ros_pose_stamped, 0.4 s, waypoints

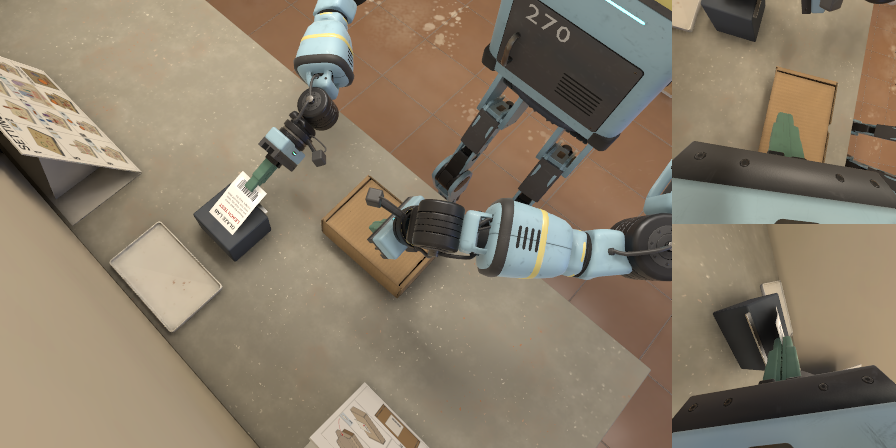R 637 -286 119, 94 3 -34, 34 0 94, 0. L 537 -27 175, 2 -49 -87, -100 -6 1, 0. Base. Camera 847 171 1039, -28 -28 -92, -72 69 1
right_pose: {position: {x: 0.6371, y: -0.2862, z: 0.1187}, orientation: {x: 0.573, y: 0.585, z: 0.416, w: 0.394}}
right_gripper: {position: 0.0000}
left_pose: {position: {x: 0.5368, y: -0.0274, z: 0.1749}, orientation: {x: 0.704, y: -0.662, z: 0.182, w: 0.180}}
left_gripper: {position: 0.0000}
base: {forward: 0.0000, left: 0.0000, turn_left: 0.000}

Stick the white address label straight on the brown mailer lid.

right_pose: {position: {x: 0.6490, y: -0.2804, z: 0.1501}, orientation: {x: 0.576, y: 0.581, z: 0.420, w: 0.393}}
right_gripper: {position: 0.0002}
left_pose: {position: {x: 0.5365, y: -0.0273, z: 0.1747}, orientation: {x: 0.704, y: -0.662, z: 0.181, w: 0.180}}
left_gripper: {position: 0.0014}
base: {forward: 0.0002, left: 0.0005, turn_left: -0.001}
